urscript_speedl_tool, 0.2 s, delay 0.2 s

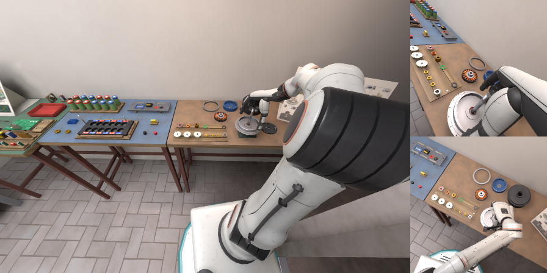R 235 476 541, -16 98 -10, -47 1 88, 82, tips 21 -4 177, 21 137 178, 9 62 105, -14 57 91, -30 56 82. Base. Head -9 49. Camera 1415, 0 75 66, 100 0 0

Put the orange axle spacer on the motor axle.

speedl(in_tool([-0.014, 0.001, -0.056, 0.00, 0.00, 0.00]), a=5)
rq_move(118)
set_thumb([-0.001, 0.033, 0.000])
set_index([0.000, -0.045, 0.000])
set_middle([0.000, 0.000, 0.000])
set_ring([0.000, 0.000, 0.000])
set_little([-0.002, -0.006, 0.007])
set_base([0.000, 0.000, 0.00])
set_head([0.00, 0.00])
